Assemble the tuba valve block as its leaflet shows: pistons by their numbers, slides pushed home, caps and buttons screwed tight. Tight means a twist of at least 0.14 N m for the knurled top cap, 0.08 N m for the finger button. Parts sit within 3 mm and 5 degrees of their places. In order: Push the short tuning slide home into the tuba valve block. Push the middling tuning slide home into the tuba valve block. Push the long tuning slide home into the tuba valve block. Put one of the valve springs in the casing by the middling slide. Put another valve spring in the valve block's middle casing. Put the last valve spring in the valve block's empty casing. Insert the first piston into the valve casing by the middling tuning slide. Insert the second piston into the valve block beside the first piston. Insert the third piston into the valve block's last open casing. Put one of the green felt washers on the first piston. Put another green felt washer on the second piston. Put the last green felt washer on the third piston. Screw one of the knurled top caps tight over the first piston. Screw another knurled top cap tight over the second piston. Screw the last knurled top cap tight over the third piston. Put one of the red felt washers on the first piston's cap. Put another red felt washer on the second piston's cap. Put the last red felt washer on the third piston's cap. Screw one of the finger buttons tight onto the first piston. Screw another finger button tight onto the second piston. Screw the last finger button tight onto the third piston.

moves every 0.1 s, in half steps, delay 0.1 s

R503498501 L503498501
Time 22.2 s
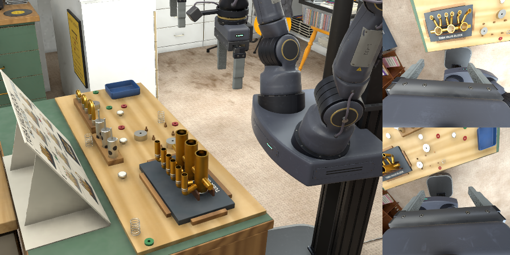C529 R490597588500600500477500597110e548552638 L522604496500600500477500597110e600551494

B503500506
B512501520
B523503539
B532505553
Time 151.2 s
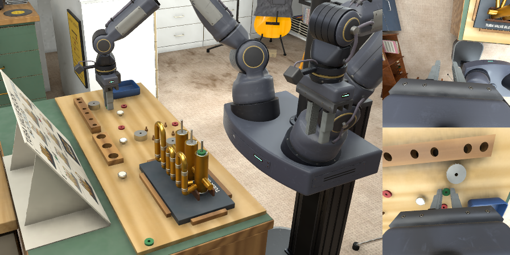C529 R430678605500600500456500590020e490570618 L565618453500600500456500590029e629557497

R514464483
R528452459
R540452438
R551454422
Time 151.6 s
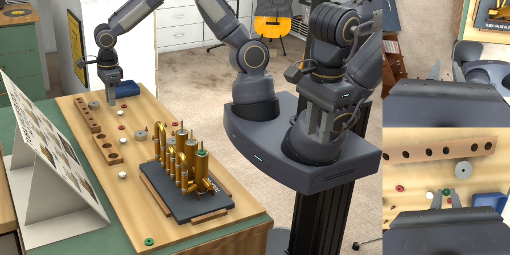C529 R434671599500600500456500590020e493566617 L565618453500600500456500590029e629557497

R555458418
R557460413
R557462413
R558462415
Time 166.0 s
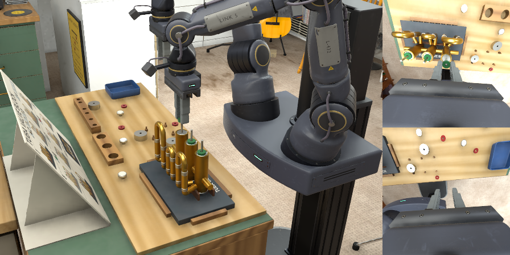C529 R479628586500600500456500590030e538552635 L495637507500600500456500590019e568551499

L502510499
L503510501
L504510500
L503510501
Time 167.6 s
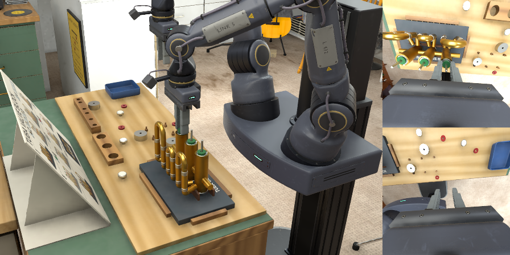C529 R479628586500600500455500589030e538552635 L495645507500600500456500590019e565552499

R477556453500430500500 L502482499
R471574441500408500522 L504462498
R469582435500398500500 L509442496
R467582431498392501500 L516432491
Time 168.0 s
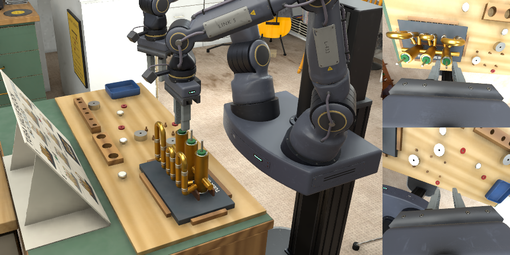C529 R474641576501600501415501553030e528550626 L495640507500600500456500590029e566551499

R466584430499390503500 L531442477
R467584431499394503500 L549460463
R469580435498402501500 L569474447
R472574442498412501500 L580480440
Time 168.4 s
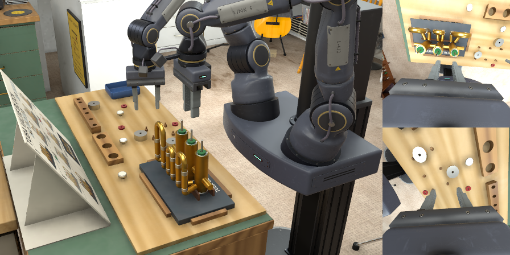C529 R466660562501600501403501478052e511554611 L502629501500600500456500590029e576549496

R480558461498436501500 L585484436
R490538478499464503500 L585484436
R496518491499484503500 L588484437
L588484437
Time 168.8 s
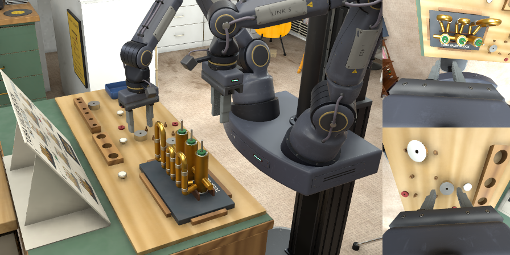C529 R462671554500600501419501441052e499561602 L520626487500600500456500590029e594549491

R500500500 L586484437
L583484436
L584484434
L585486436e571524497
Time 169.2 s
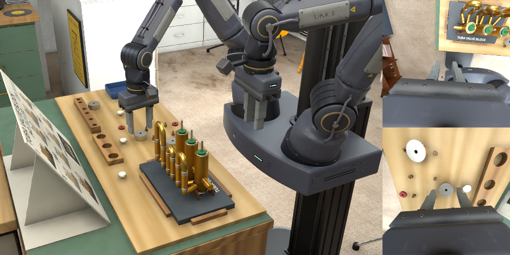C529 R462671554500600500420500441052e498562602 L537623474500600501456499590029e612553488

L586484437
L582484439
L577484442
L569488449
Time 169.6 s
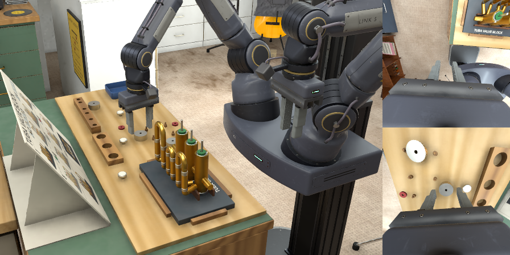C529 R462671554500600500419500441052e498562602 L555620460500600501456499590029e627558489

L551490462
L535492476
L515496489
L505498498
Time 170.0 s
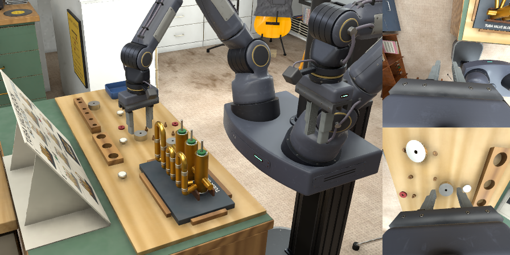C529 R462671554500600500419500441052e498562602 L565618453500600501456500590029e633561490

hold
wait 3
R502498504
hold
hold
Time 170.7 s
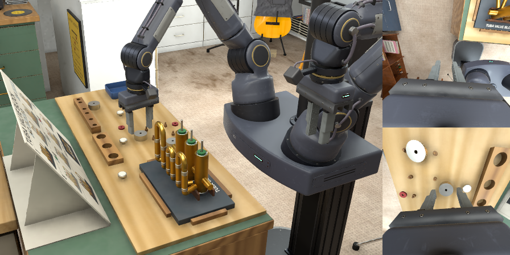C529 R462671554500600500419500441052e498562602 L565618452500600500456500590029e633561491

hold
R501514502
R501528502
R502532504
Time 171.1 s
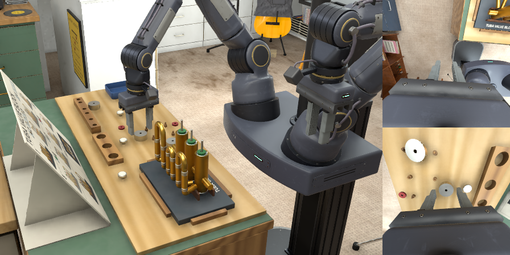C529 R462673554500600500419500441052e498562602 L565618452500600500456500590029e633561491

R501522502
R501512502 L502498504
hold
hold
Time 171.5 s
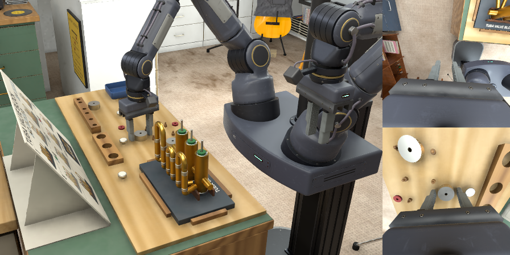C529 R462677554500600500419500441052e495564600 L564618453500600500456500590029e633561491

R503498501500500500479
hold
hold
hold
hold
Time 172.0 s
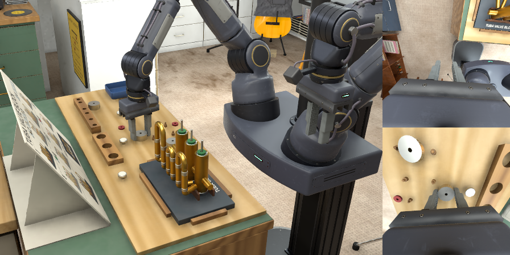C529 R462677554500600500419500441039e495564600 L564618453500600500456500590029e633561491

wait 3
R503480501
R505460496498496501500
R512436484500488500500
R519422469500478500500
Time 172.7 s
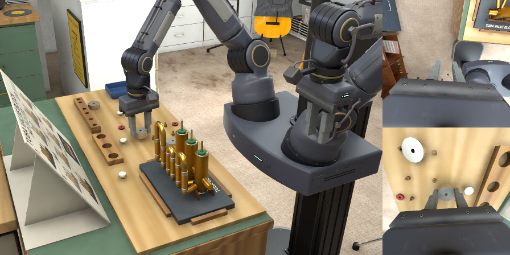C529 R463674554500600500420500440039e497562601 L564618453500600500456500590029e633561491

R530420454500468500500
R538422439500460500500
R543430435500456500500
R544430432499454498500
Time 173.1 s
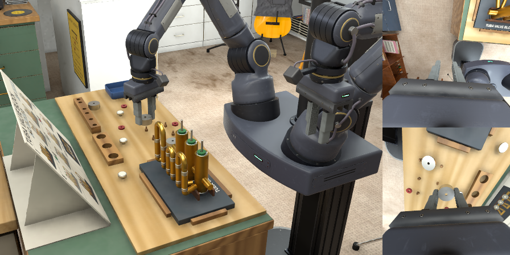C529 R468657545499600500435500424039e503558603 L565618453500600500456500590029e633561491

R544432432499454498500
R542432433500454500500
R546430431500454500500
R546434431500454500500
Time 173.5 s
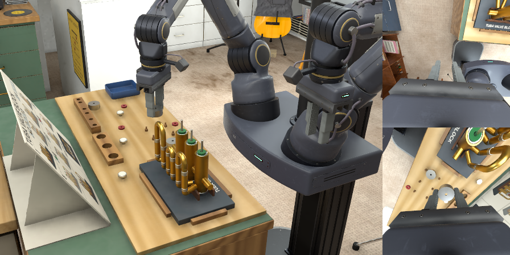C529 R477643530500600500464500407039e505558598 L564618453500600500456500590029e633561491

R550448425500448500500
R550464421500446500500
R554478415500442500500
R557488413498442501500
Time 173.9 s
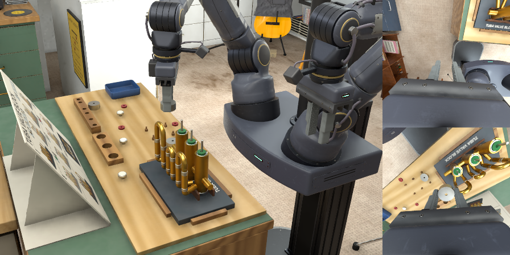C529 R487632514500600501500501400039e504559589 L565618453500600500456500590029e633561491

R558492410498440501500
R556494414497442499500
R554496419499444498500
R548502426500448500500
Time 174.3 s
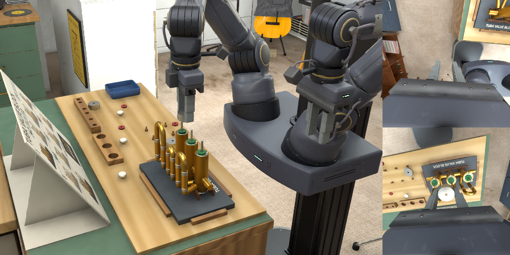C529 R499630495500600500542500409039e504565573 L565618452500600500456500590029e633561491

R534518448498464501500
R524532465498476501500
R511534484498488501500
R505530496
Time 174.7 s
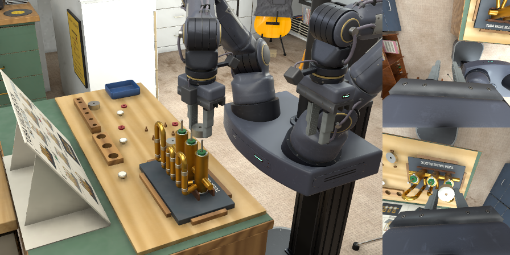C529 R506634483500600500566500425039e506571561 L565618452500600500456500590029e633561491

R501516502
hold
hold
R502500504
R502502504
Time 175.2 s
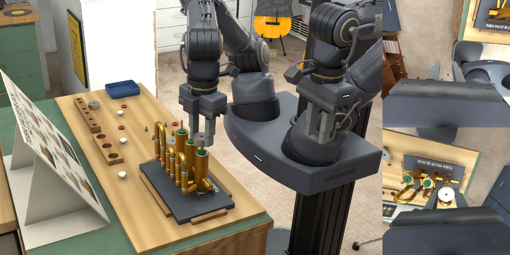C529 R507638482500600500567500426039e506572560 L565618453500600500456500590029e633561491

R503506503
R503506501
R501504502
R499502503
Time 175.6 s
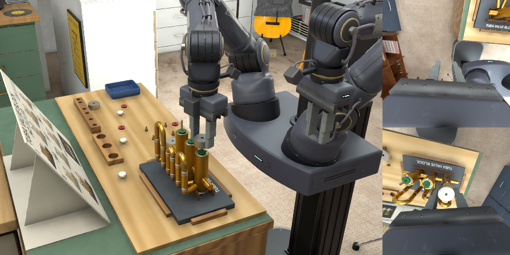C529 R507639482500600500567500426039e505573560 L565618453500600500456500590029e633561491

R500504504
R502504504
R502504504
R501506502
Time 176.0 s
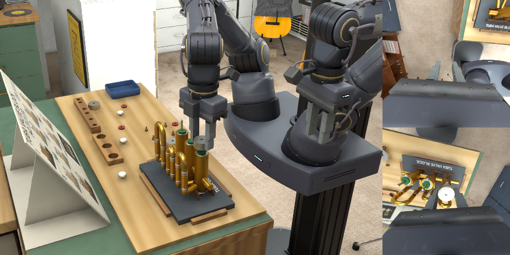C529 R507640482500600500567500426039e505573560 L565618453500600500456500590029e633561491

R501508502
R501508502
R502508504
R502508504
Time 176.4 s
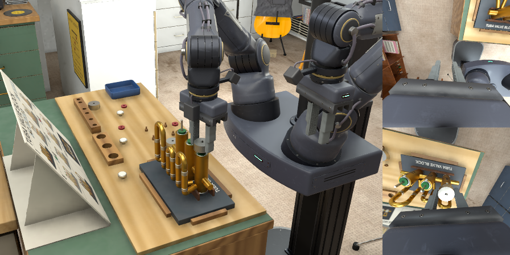C529 R507642481500600500567500426039e505573559 L565618453500600500456500590029e633561491

R500508504
R499508503
R501508502
R501508502
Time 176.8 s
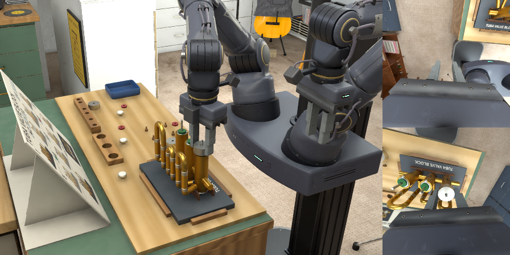C529 R507644482500600500567500426039e505574559 L565618453500600500456500590029e633561491

R502508504
R502506504
R502504504
hold
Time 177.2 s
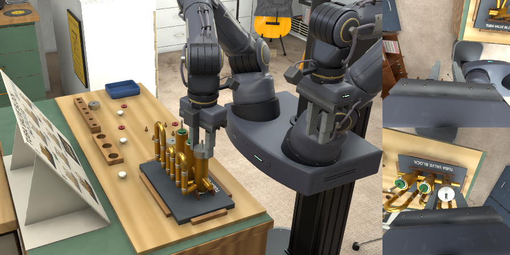C529 R507646482500600500567500426039e504574559 L565618453500600500456500590029e633561491

hold
R502500504500538500500
R502500504500578500500
R502500504500600500500
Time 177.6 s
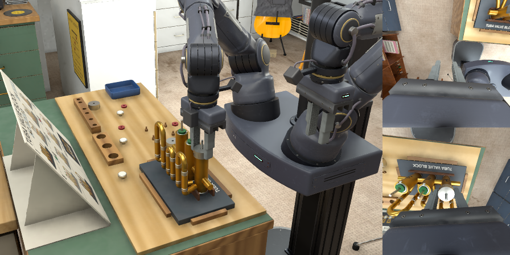C529 R507646482500600500553500415039e505574559 L565618453500600500456500590029e633561491

R502500504500608500500
R502500504500612500500
R502500504500612500500
R502500504500614500500
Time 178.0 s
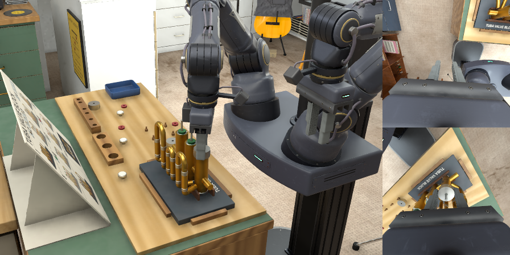C529 R507646482500600500478500402039e510571558 L565618453500600500456500590029e633561491

R502500504500614500500
R502500504500612500500
R502500504500612500500
R502500504500610500500
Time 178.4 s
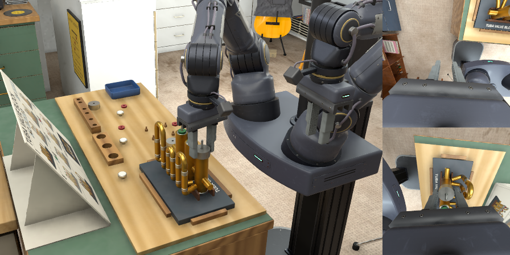C529 R507646482500600500414500449039e515568557 L565618453500600500456500590029e633561491

R502500504500610500500
R502500504500614500500
R502500504500612500500
R502500504500610500500
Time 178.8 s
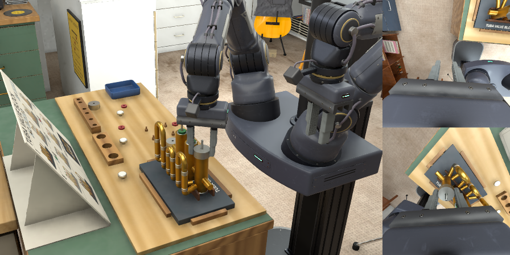C529 R507646482500600500404500528039e521567556 L565618453500600500456500590029e633561491

R502502504500612500500
R502502504500612500500
R502502504500612500500
R502502504500612500500
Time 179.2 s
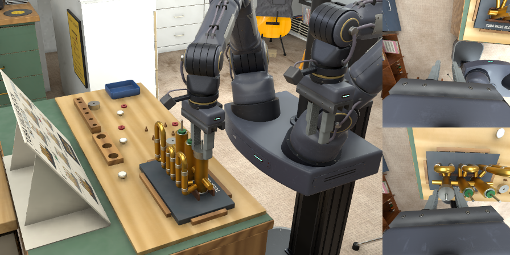C529 R507646482500600500454500589039e527566555 L565618453500600500456500590029e633561491

R502502504500614500500
R502502504500612500500
R502502504500610500500e537504485
R502502504500604500500
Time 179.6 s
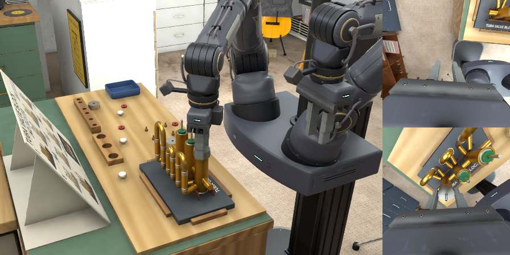C529 R507646482500600500533500594039e533566553 L565618453500600500456500590029e633561491

R502502504500592500500
R502502504500560500500
hold
hold
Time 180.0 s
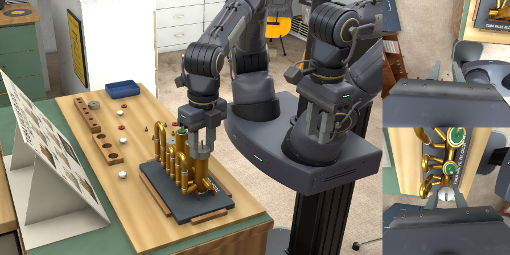C529 R507646482500600500577500564039e539566550 L565618453500600500456500590029e633561491

R502500504500500500500
hold
hold
R502502504500498500510
R502502504500498500507
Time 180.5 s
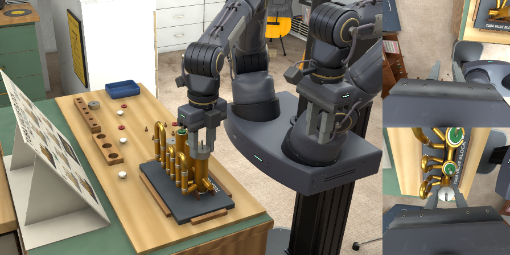C529 R507646482500600500578500563039e539566550 L565618453500600500456500590029e633561491

hold
hold
R499498503500492500500
R499496503500458500500
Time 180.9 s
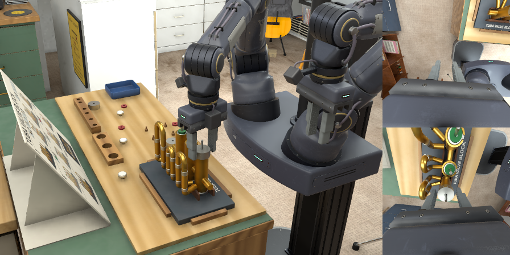C529 R507647482500600500577500564049e539567550 L565618453500600500456500590029e633561491

R499496503500418500500
R501498502500396500500
R501498502500390500500
R501498502498390501500
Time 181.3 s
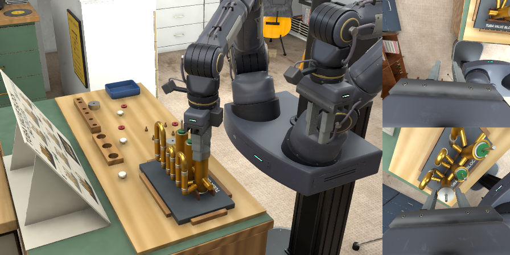C529 R507647482500600500528500596046e535566552 L565618453500600500456500590029e633561491

R502498504498392501500
R502498504500388500500
R501498502500390500500
R501498502500388500500
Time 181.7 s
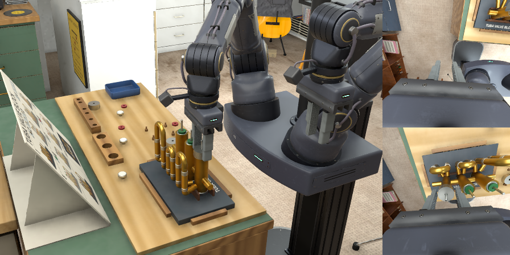C529 R507646482500600500451500587046e528566554 L565618453500600500456500590029e633561491

R502498504500388500500
R502498504500390500500
R501500502500390500500
R501500502500388500500
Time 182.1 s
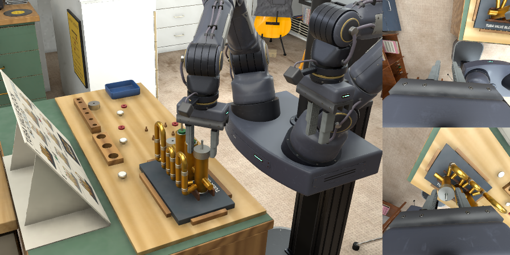C529 R507646482500600500403500525046e522566556 L565618453500600500456500590029e633561491

R502500504500390500500
R502498504500392500500
R502498504500390500500
R499498503500390500500
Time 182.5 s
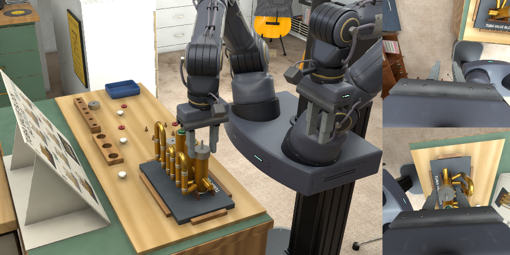C529 R507646482500600500415500448046e516568557 L565618453500600500456500590029e633561491

R499500503498390501500
R501500502498388501500
R502498504500390500500
R502498504500392500500
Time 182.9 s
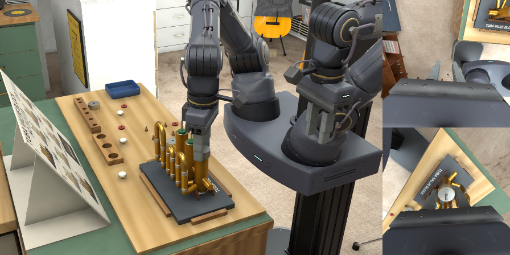C529 R507647482500600500479500402046e510571558 L565618453500600500456500590029e633561491

R501498502500392500500
R501500502500404500500
R501498502500420500500
R501498502498442501500
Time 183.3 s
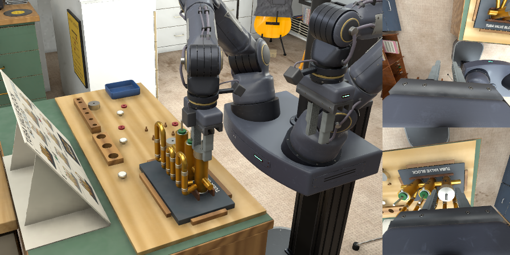C529 R507647482500600500549500413046e505574559 L565618453500600500456500590029e633561491

R502498504498466501485
R502498504500484500500
hold
hold
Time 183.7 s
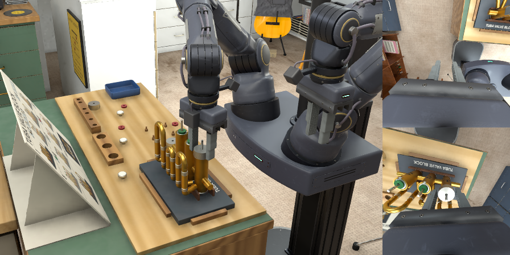C529 R507646482500600500568500427046e504574559 L565618453500600500456500590029e633561491

hold
hold
R502500504500508500500
R502500504500540500500
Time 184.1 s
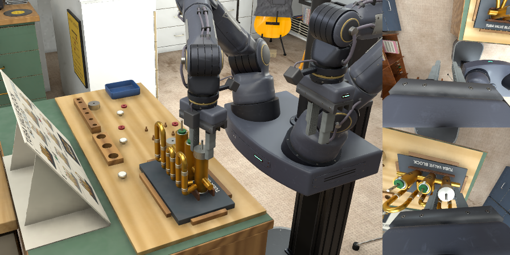C529 R507646482500600500568500426039e504575559 L565618453500600500456500590029e633561491

R502500504500574500500
R502500504500598500500
R502500504500608500500
R502500504500610500500
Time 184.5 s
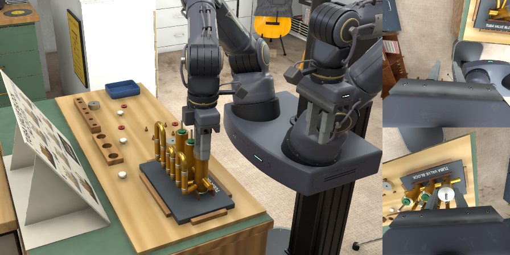C529 R507646482500600500518500402039e506573559 L565618453500600500456500590029e633561491

R502500504500612500500
R502500504500612500500
R502500504500610500500
R502500504500610500500
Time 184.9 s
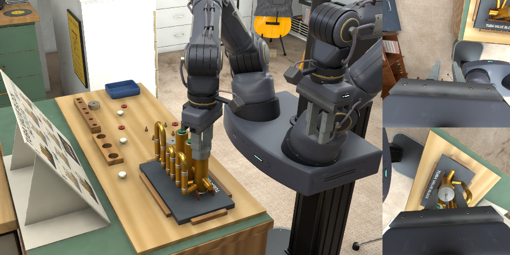C529 R507646482500600500441500420039e512570558 L565618453500600500456500590029e633561491

R502500504500612500500
R502500504500614500500
R502500504500612500500
R502500504500612500500e535492491
